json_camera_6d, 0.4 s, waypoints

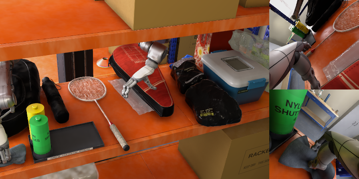R -536 285 1405, -5 84 54, 45 50 -74, 27, tips 13 15 134, 26 57 136, 7 58 136, -11 56 132. L 25 20 1693, 5 92 39, 88 -22 42, 104, tips 6 34 118, 25 -136 118, 6 -136 118, -11 -137 115. Base. Camera 1064, 5 -83 -55
{"right": {"position": [-0.536, 0.285, 1.405], "rotation": [0.890, -0.211, 0.404, 0.454, 0.498, -0.739], "gripper": 0.027, "thumb": [0.013, 0.015, 0.134], "index": [0.026, 0.057, 0.136], "middle": [0.007, 0.058, 0.136], "ring": [-0.011, 0.056, 0.132]}, "left": {"position": [0.025, 0.020, 1.693], "rotation": [-0.477, -0.319, 0.819, 0.878, -0.224, 0.423], "gripper": 0.104, "thumb": [0.006, 0.034, 0.118], "index": [0.025, -0.136, 0.118], "middle": [0.006, -0.136, 0.118], "ring": [-0.011, -0.137, 0.115]}, "base": [0.000, 0.000, 0.000]}

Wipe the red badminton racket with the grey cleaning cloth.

{"right": {"position": [-0.537, 0.290, 1.409], "rotation": [0.890, -0.213, 0.404, 0.455, 0.497, -0.739], "gripper": 0.009, "thumb": [0.015, 0.033, 0.132], "index": [0.023, 0.048, 0.133], "middle": [0.006, 0.053, 0.134], "ring": [-0.011, 0.051, 0.131]}, "left": {"position": [0.024, 0.021, 1.692], "rotation": [-0.476, -0.319, 0.819, 0.878, -0.225, 0.423], "gripper": 0.104, "thumb": [0.006, 0.035, 0.118], "index": [0.024, -0.136, 0.118], "middle": [0.006, -0.136, 0.118], "ring": [-0.011, -0.137, 0.115]}, "base": [0.000, 0.000, 0.000]}
